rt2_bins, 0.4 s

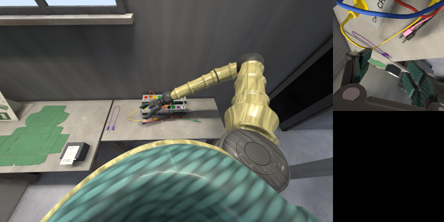R 625 -136 127, 28 77 -58, -96 19 -21, 80. Base. Head -30 54. Camera 113 -38 836, 50 -29 -81, -51 -86 0

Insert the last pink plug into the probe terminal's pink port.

0 124 135 109 158 153 86 73 128 128 128 128 128
